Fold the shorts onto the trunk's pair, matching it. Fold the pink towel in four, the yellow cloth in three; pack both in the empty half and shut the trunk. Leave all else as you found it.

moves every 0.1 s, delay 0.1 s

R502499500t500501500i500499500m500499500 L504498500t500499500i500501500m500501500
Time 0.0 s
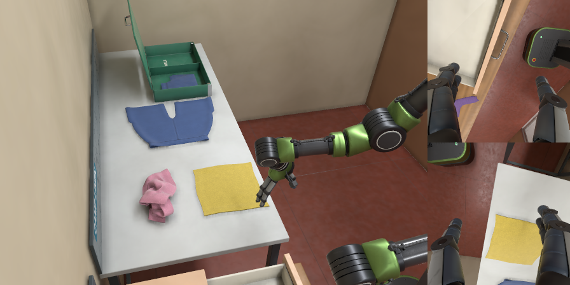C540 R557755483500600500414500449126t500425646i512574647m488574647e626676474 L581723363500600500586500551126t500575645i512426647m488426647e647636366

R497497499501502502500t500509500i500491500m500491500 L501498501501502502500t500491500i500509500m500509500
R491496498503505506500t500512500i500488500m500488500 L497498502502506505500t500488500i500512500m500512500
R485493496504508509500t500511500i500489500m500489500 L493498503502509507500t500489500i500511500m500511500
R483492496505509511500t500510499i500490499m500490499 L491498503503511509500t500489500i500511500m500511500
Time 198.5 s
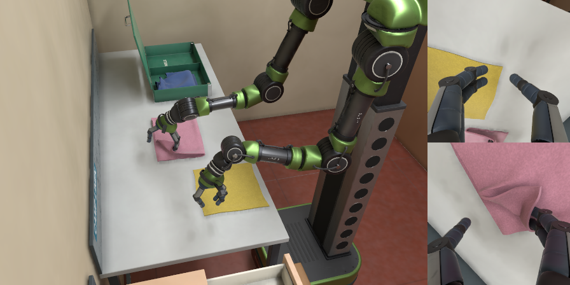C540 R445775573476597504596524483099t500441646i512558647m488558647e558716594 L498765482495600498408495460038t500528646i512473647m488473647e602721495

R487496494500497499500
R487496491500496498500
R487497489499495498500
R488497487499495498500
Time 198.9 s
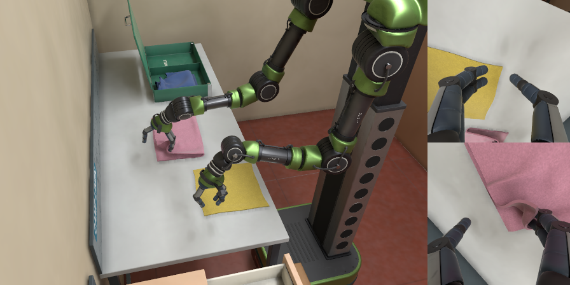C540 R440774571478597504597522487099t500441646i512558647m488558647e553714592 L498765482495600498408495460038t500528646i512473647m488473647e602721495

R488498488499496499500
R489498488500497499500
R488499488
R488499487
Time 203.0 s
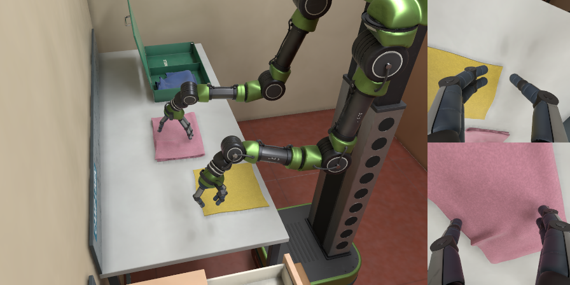C540 R458779597499600501597502475126t500425645i512574647m488574647e562717601 L498765482495600498408495460038t500528646i512473647m488473647e602721495

hold
hold
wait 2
R501501499
R501503500
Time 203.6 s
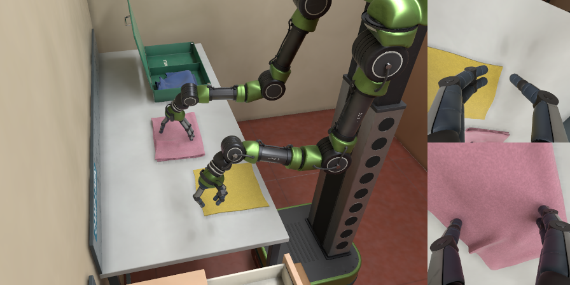C540 R459781598500600501597500474126t500425645i512574647m488574647e562717601 L498765482495600498408495460038t500528646i512473647m488473647e602721495

R501504500
R501503500
hold
hold
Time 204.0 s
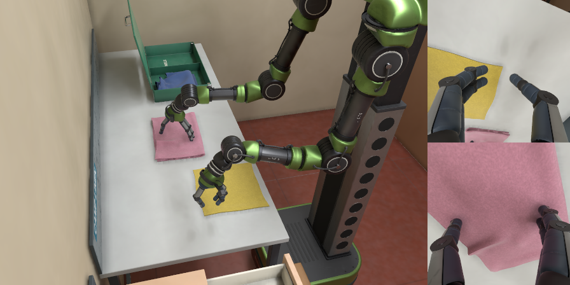C540 R459782598500600501597500474126t500425645i512574647m488574647e562717601 L498765482495600498408495460038t500528646i512473647m488473647e602721495

hold
hold
Ri500499500
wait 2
R501501500500501500500m500499500
R501501500500504500500
R501500500500508501500
R501500500500511501500m500499500
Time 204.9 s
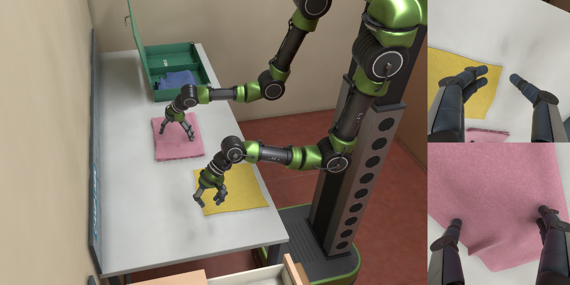C540 R459782598500600501596500473126t500425645i512574646m488574646e562717601 L498765482495600498408495460038t500528646i512473647m488473647e602721495

R501500500500513501500
R501501500500514500500i500499501
R501501500500515500500
R501501500500515500500
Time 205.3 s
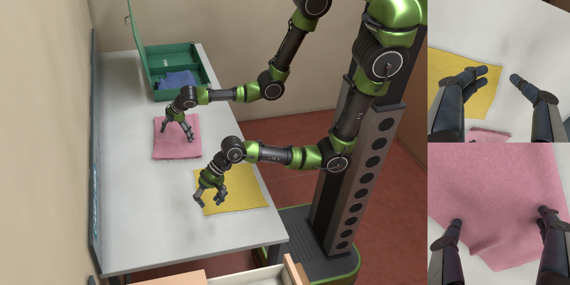C540 R459782598500600500592500460126t500425645i512574646m488574646e561717600 L498765482495600498408495460038t500528646i512473647m488473647e602721495

R501501499500516500500
R501500499500517500500
R501500500500519500500m500499501
R501501500500520500500
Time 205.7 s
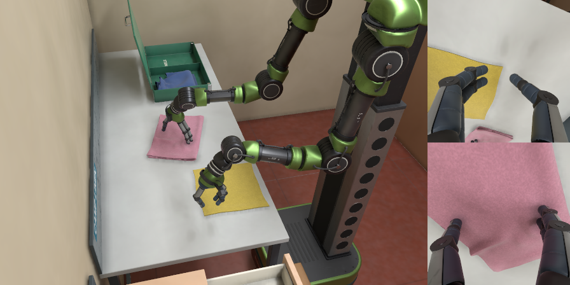C540 R459782598500600500583500445126t500425645i512574647m488574646e559716599 L498765482495600498408495460038t500528646i512473647m488473647e602721495

R501501500500520500500
R501501500500520500500
R502500500500520500500
R501500500501521500500m500498501
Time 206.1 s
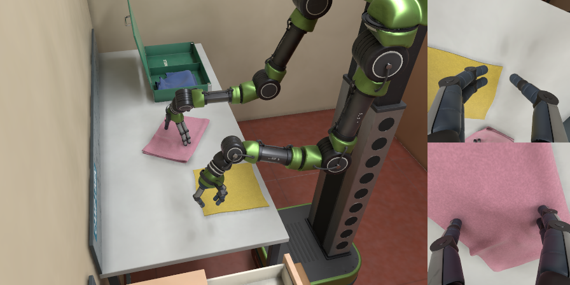C540 R459782598500600500567500426126t500425645i512574647m488574647e556715598 L498765482495600498408495460038t500528646i512473647m488473647e602721495

R501501500501521500500
R501501500501521500500
R501501500500521500500
R501501500500521500500i500500499
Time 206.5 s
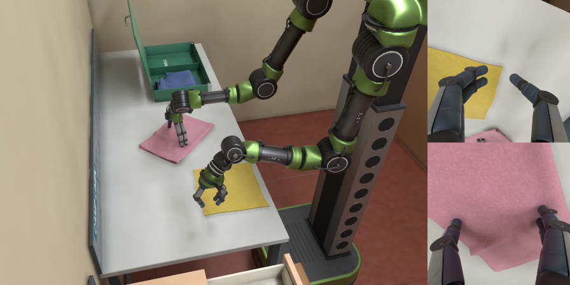C540 R459782598500600500548500412126t500425645i512574647m488574647e552714597 L498765482495600498408495460038t500528646i512473647m488473647e602721495

R501501500500520500500
R501500500500520500500
R502501500500520500500
R502500500500519500500
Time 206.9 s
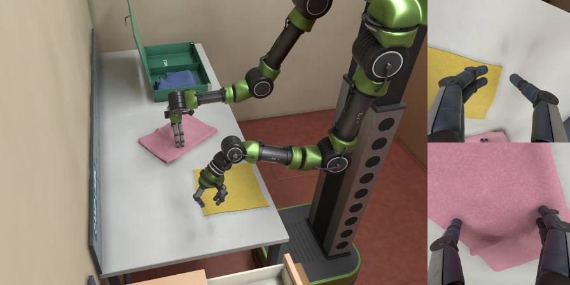C540 R459782598500600500526500404126t500425645i512574646m488574647e548712596 L498765482495600498408495460038t500528646i512473647m488473647e602721495

R501501500500519500500t500500501i500500501m500499500
R501501500500518499500
R501500500500517499500
R502501500500516499500
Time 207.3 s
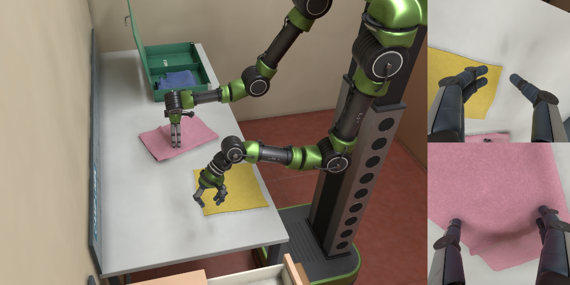C540 R459782598500600500505500400126t500424646i512574647m488574647e544710595 L498765482495600498408495460038t500528646i512473647m488473647e602721495

R502500500500515500500t500502500
R501501500500514500500
R501501500500513500500t500502500
R501501500500512500500t500502500
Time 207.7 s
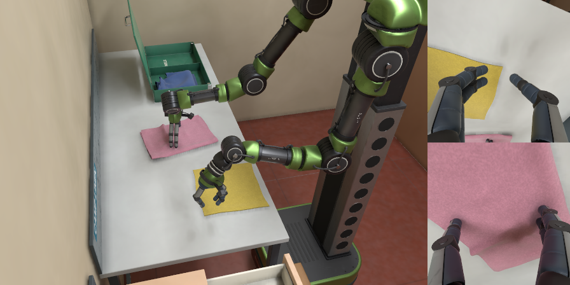C540 R459782598500600500489500401126t500425646i512574647m488574647e541708595 L498765482495600498408495460038t500528646i512473647m488473647e602721495

R501500500500509500500
hold
R502500500500503500500
hold
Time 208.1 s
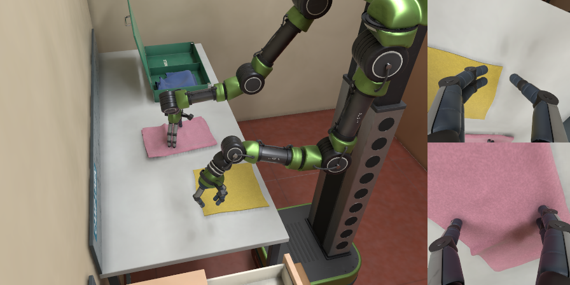C540 R459782598500600500480500402126t500426645i512574647m488574647e538706595 L498765482495600498408495460038t500528646i512473647m488473647e602721495

hold
hold
R501493500500499500500t500503502i500498501m500498501 L503499504
R501486500500498500500t500508503i500494502m500494502 L505500508t500501500i500499500m500499500
R501479500500497500500t500515504i500489503m500489503 L508500513500501501500
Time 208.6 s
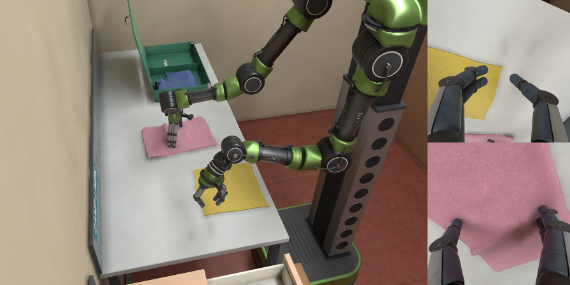C540 R459782598500600499479499402126t500426646i512574647m488574647e539706595 L498765482495600498408495460038t500528646i512473647m488473647e602721495

R501477500500497500500t500523505i500482505m500482505 L510500516
R501478500500497500500t500534503i500474505m500474505 L512499519500502501500
R501482500500497500500t500491497i500507498m500506498 L510499518
Rt500496498i500503498m500502498
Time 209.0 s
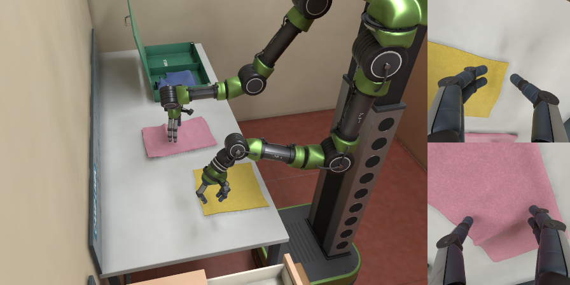C540 R459776598500600499482499402099t500444651i512561651m488561651e541708595 L500766486495600498408494461039t500529646i512473647m488473647e606721496

Rt500476494i500516494m500516494 L503500505
Rt500498499i500504499m500503499
Rt500489497i500507497m500508497
B500494500
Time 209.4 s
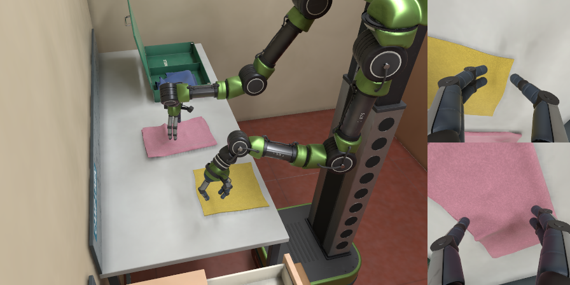C540 R459772598500600499484499401110t500437648i512565649m488564648e541708595 L502766490494600498408494462039t500529646i512472647m488472647e607721496

B499481500
B497466500
B496454500
B496448500
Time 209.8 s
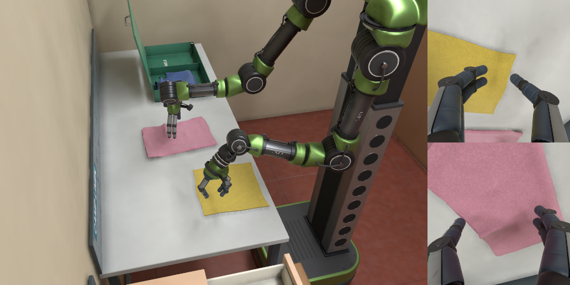C540 R458772603500600500484500401120t500431646i512568647m488568647e540708602 L501766495494600499408494462039t500529646i512472647m488472647e606721503

B497450500
B498461499
B499477499
hold
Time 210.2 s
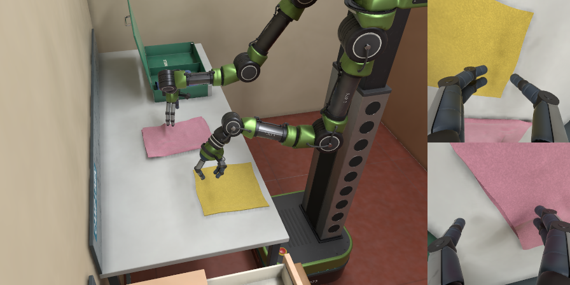C540 R455773624500600499484499401121t500431646i512569647m488569646e537708621 L498765516494600497408494462039t500529646i512472647m488472647e603721523

B500499501
B500500501
B499497500
B499496499
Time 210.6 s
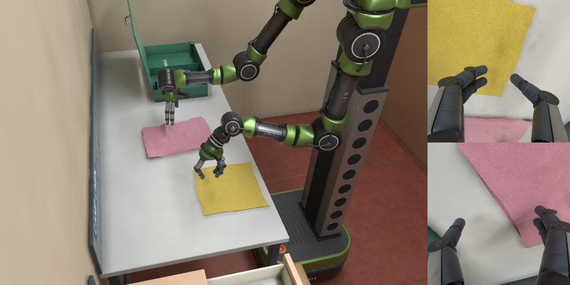C540 R454772625500600500484500401121t500431646i512569647m488569646e536708623 L497766517494600499408494462039t500529646i512472647m488472647e603721525

B499494500
B500493500
B500492500
B500492500
